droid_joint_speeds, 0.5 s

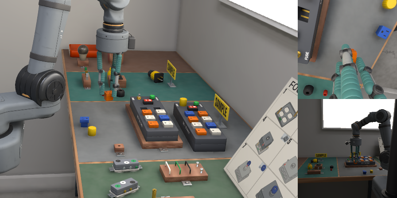R joints -19 -23 6 109 -21 76 49, 423 248 915, -1 0 -100, -47 -88 0, 33. Torso joints 620. Base. Camera 229 -1182 1425, 21 91 -34, 98 -20 7

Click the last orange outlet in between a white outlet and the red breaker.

[0.02, 0.22, 0.15, -0.21, -0.03, 0.07, 0.47, 0.84, 0.000, 0.000, 0.000, 0.000]
